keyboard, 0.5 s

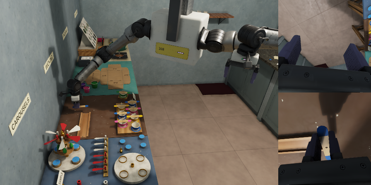R -425 932 1309, -1 100 0, -19 0 98, 20. L 432 416 823, 0 100 0, -88 0 47, 94. Base. Camera 1000, 1 53 85, 100 -3 0

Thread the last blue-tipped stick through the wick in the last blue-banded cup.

R> d90 r45 s41 e1 x4
